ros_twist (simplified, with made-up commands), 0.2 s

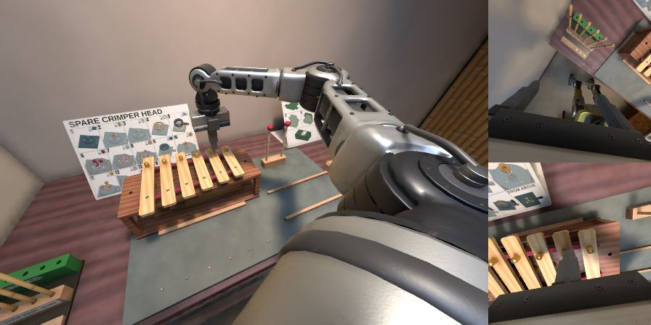R 498 -322 205, 0 0 -100, -38 -92 0, 0. L 372 291 453, 0 0 -100, 0 -100 0, 110. Base. Head -46 40. Camera 101 -61 519, 53 -55 -65, -72 -70 0

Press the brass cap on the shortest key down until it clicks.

right_twist: {linear: {x: -0.061, y: -0.114, z: 0.001}, angular: {x: 0.00, y: 0.00, z: 0.00}}
right_gripper: {position: 0.000}
left_twist: {linear: {x: 0.000, y: 0.000, z: 0.000}, angular: {x: 0.00, y: 0.00, z: 0.00}}
left_gripper: {position: 0.110}
cmd_vel: {linear: {x: 0.000, y: 0.000}, angular: {z: 0.00}}
head: {pan: 0.00, tilt: 0.00}
